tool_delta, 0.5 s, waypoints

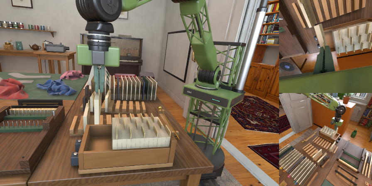R -111 156 441, 0 100 0, 98 0 19, 2. Base. Camera 346, 2 31 95, 100 -7 0

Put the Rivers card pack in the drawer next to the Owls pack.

R457531496499500501498 B500500500
